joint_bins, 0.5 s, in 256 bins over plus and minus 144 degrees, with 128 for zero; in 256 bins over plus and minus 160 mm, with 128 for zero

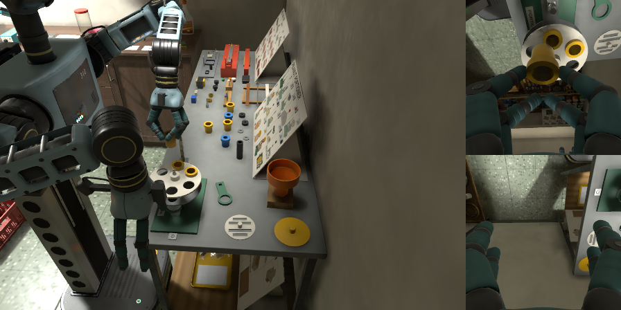R joints -15 106 30 106 -71 99 114, 404 -401 1147, 0 0 -100, 0 100 0, 112, tips 19 -66 131, 19 66 131, -19 66 131, -19 -66 131. L joints 116 24 -99 110 -62 65 74, 364 -52 1112, -4 -34 -94, 99 -13 0, 32, tips 19 23 131, 19 -25 131, -19 -9 127, -19 9 127. Torso joints 741. Base. Camera 588 -749 1631, -5 77 -64, 100 6 0

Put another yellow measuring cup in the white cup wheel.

128 128 128 128 128 128 128 255 128 128 128 128 128 128 128 128 128 128 128 128 126 123 125 128 123 123 133 39 128 128 128 128 128 128 128 128 128 128 128 128 128 128 128 128
